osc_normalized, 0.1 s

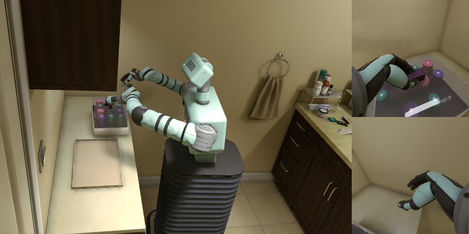R 438 -523 1018, 72 9 -68, 13 -99 0, 44, tips 13 11 105, 18 67 105, 3 68 106. L 501 -301 989, 11 -63 -76, -99 -16 -2, 13, tips 13 -26 104, 18 -52 105, 4 -52 104. Base. Camera 432 1388 2013, -16 -83 -53, -99 10 14

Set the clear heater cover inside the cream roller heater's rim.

[0.000, 0.000, 0.000, 0.000, 0.000, 0.000, -0.11, 0.000, 0.000, 0.000, 0.000, 0.000, 0.000, 0.000, 0.000, 0.000, 0.000, 0.000, 0.000, 0.000, 0.000, 0.000, 0.99, 0.000, 0.000, 0.000, 0.000, 0.000, 0.000, 0.000, 0.000, 0.000, 0.000, 0.000, 0.000]
